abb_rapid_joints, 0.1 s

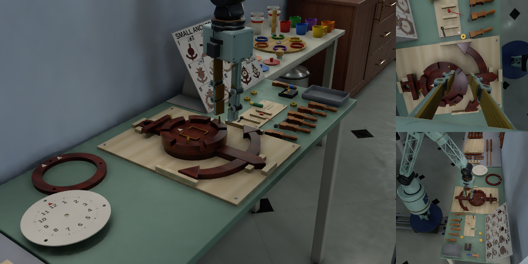R joints 7 28 118 1 33 -83, 671 -81 120, 1 0 -100, -97 26 -1, 48. Torso joints 39. Base. Camera 34 898 657, 53 -71 -46, -80 -60 -1
MoveAbsJ [7.4,28.4,118.4,0.6,32.9,-82.8], vmax, fine, tool0;
g_MoveTo 48.2;
Set_torso [38.5];
Set_base [0.0,0.0,0.0];

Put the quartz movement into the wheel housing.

MoveAbsJ [10.7,28.9,117.0,-0.4,33.9,-64.8], vmax, fine, tool0;
g_MoveTo 67.6;
Set_base [0.1,0.1,0.0];
